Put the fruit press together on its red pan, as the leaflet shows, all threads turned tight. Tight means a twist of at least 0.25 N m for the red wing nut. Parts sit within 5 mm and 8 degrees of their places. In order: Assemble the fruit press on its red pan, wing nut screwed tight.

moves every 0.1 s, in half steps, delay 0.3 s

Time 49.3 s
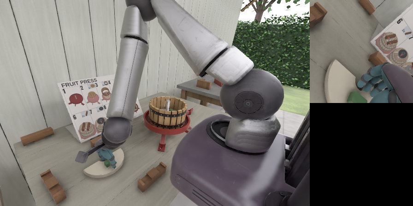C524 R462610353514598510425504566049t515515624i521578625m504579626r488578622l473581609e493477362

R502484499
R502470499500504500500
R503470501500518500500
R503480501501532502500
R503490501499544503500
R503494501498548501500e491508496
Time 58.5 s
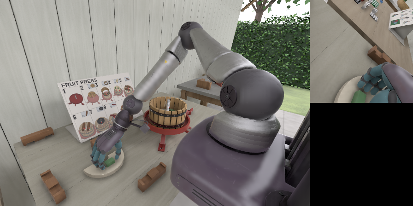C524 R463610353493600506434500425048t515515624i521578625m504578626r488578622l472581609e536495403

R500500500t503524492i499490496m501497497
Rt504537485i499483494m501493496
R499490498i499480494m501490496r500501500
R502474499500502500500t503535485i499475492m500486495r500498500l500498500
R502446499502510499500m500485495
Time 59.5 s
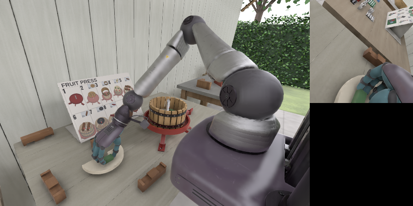C524 R463603353494600507430500429030t515527624i520572625m503572625r487565622l472567609e537488400

R512374509500548500500
R523378522500548500500
R539390538500548500500
R556406556500548500500
R568428570500548500500e607460421
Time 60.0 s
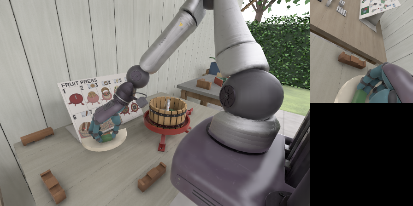C524 R464576354496600509410500457030t515527624i520572625m503572625r487565622l472567609e549457377

R576448582500550500500e602476433
R582464588500550500500e590484440
R586476595500550500500e575488441
R588484595500548500500e562490442
R588488595500548500500
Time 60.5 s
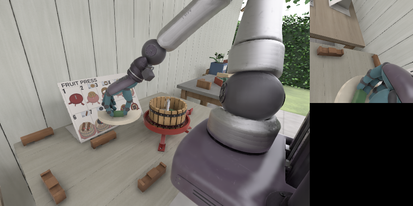C524 R475559366499600510400500490030t515527624i520572625m503572625r487565622l472567609e570448361

R588490595500548500500t502534485
R587492594500548500500
R588492595500550500500
R588492595502550499500
R585498593502548499500
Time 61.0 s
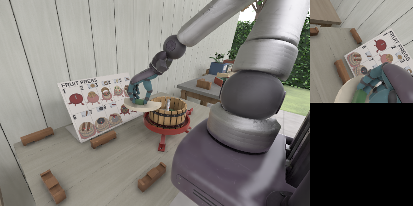C524 R493557386502600509403499524030t514527624i520572625m503572625r487565622l472567609e581447350

R582510588502546499500
R567524573499540498500
R547532552499532498500
R527530529502522499500
R511520512502512499500
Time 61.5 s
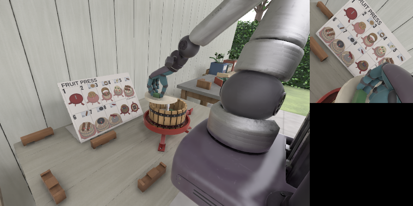C524 R510557404504600508416499555030t514527624i520571625m503572625r487565622l472567609e580445345

hold
hold
hold
hold
R503512496
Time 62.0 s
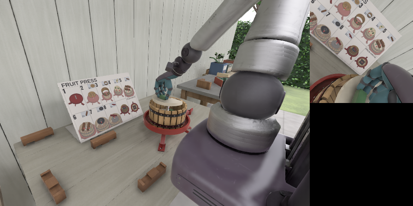C524 R515562410506600507424500565030t514527624i520571625m503572625r487565622l472567609e574444347

R507528496
R507550496
R504564498
R497576495
R493584492
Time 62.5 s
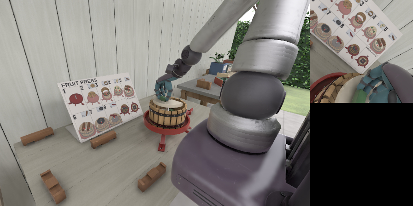C524 R515565409506600507424500565030t514527624i520571625m503572625r487565622l472567609e572444350

R495584491
R499578494
R501566497
R502552499
R502532499
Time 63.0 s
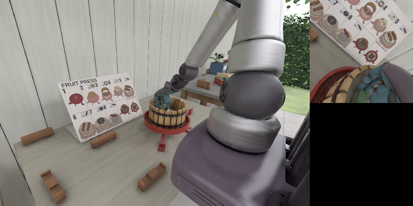C524 R514582408506600507424500565030t514527624i520571625m503572625r487565622l472567609e562450366

hold
hold
hold
hold
R501502497t502518495i501487497m500493498
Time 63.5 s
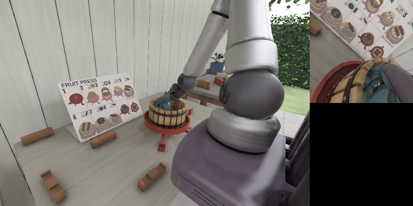C524 R514588408506600507424500565030t514527624i520571625m503572625r487565622l472567609e560454373

Rt501500500i500500501m500499500
Rt500498500i500502500m500502500r500502500l500502500
Rt500497500i499504500m500504500r500505500l500505500
Rt500491500i500507500m500508500r500511500l500512500
Rt501491500i500507500m501506500r500510500
Rt501495500i501501500m501500500
Rt501500500
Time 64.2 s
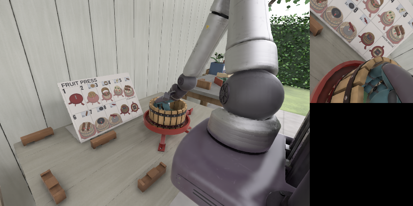C524 R514589408506600507424500565037t514523624i520575626m503575625r487568622l472570609e559454373

R502486499i500497500
R501464497
R499438498i500499500
R501414497
R502400499
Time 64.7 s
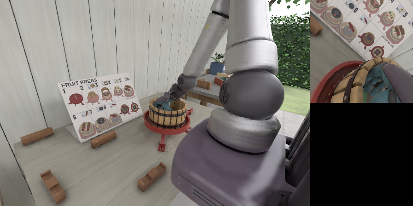C524 R514588408506600507424500565045t515517624i521577626m504577625r487577622l472579609e559454373

R504396498
R504406498
R504424498
R502448499
R500470500
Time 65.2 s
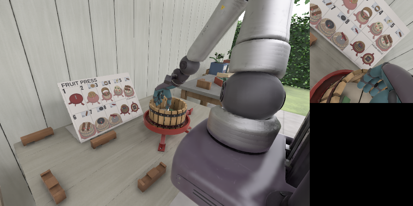C524 R514568408506600507424500565044t515517624i521576626m504577625r487577622l472579609e569444352

hold
hold
hold
hold
hold
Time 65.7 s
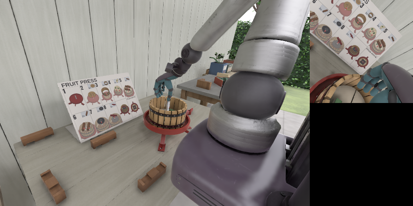C524 R514562408506600507424500565044t515517624i521576626m504577625r487577622l472579609e573443346

Rt500497501i500504501m500495498r500499499
Rt500488502i498514501m500480487r500486494l501494500
Rt500478500i496523499m501473471r501470478l504475492
Rt500476498i495523497m502475459r502468459l507461470
Rt500483497m502488466r503481456l505470457
Ri498506498m501498483r502494473l502488463
Rm500499493r500499490l500499481
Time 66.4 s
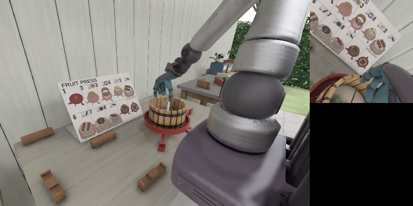C524 R514562408506600507424500565062t515496625i517599625m505547595r489546597l476551598e574443346

Rm500499496r500500494
Rm500499497l501501497
R496498493500498500500t500517502i500482502
R483494482500492500500
R464500463499480503500t500515501i500485501
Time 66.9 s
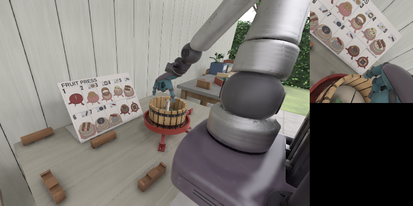C524 R514562408506600507424500565071t515488623i515605624m506544574r490540567l479539560e574443346

R441516441497468504500t500511500i500489500
R421532422496458505500t500512500i500489500
R407542409496452505500t500512500i500489500
R400546404496450505500t500505499i500496499
R399548402496448505500t501517497i501484497m500500498r500500498l500500498
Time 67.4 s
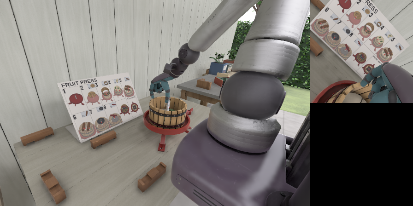C524 R506563400504600507415499553036t515511625i515580626m506544574r490540566l479539559e574445350

R399548402495448503500t500502500i500499500m500500501r500500501l500499500
R399548402495448503500t501508499i501491499m500500499r500500499l500499500
R399548402493448504500t500495501i499506501m500500501r500500501l500500501
R400550400493448504500
R401550401493448504500
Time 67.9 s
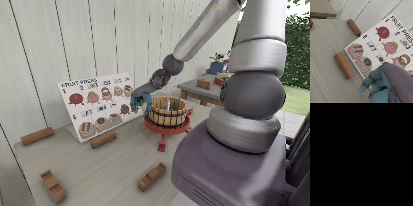C524 R485573381500600504402499520018t515524624i516569625m506543574r490540566l479539559e563449365

R401550401494448501500
R399548402494448501500
R399548402494448501500
R399548402494448501500
R401548401494448501500
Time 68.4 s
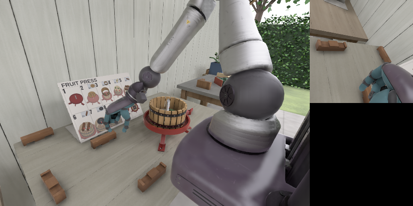C524 R465583361498600499401498484023t515520624i515574625m506543574r490540566l479539559e543461381

R399548402494450501500
R399548402493450499500
R400546404493450499500
R404546407495450498500
R420546420496456500500
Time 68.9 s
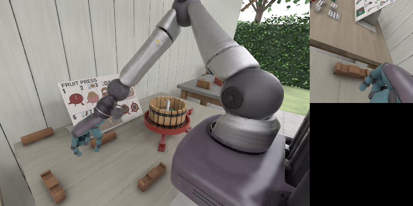C524 R444593341499600494414496450023t515520624i515574625m506543574r490540566l479539559e522481391

R441544441496466500500
R465534465497478499500
R483518482
hold
hold
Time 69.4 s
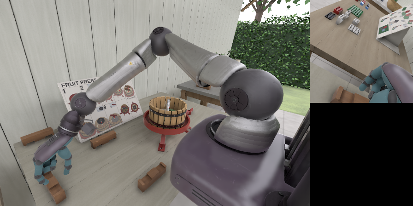C524 R428602327503600491431495428023t515520624i515574625m506543574r490540566l479539559e506505393

hold
R503514501
R504530500499500503500
R504542500
R504544500
R504530500
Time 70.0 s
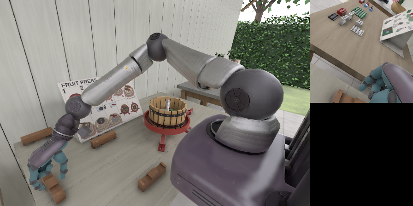C524 R427605326503600491433495426023t515520624i515574625m506543574r490540566l479539559e505508393

R504516500
hold
hold
hold
Rt500507500i500494500
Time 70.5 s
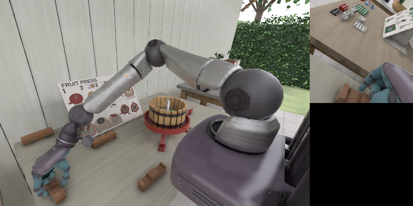C524 R428611326502599490433494426023t515520624i515574625m506543574r490540566l479539559e504512394

Rt500513500i500488500
Rt500512500i501488500
Rt500502499i500497499
Rt502515494i503484494m500500498r500500498l500500499
Rt503529488i505471488m500500497r500500497l501500497
R502496499t504537484i506466484m500500497r500500497
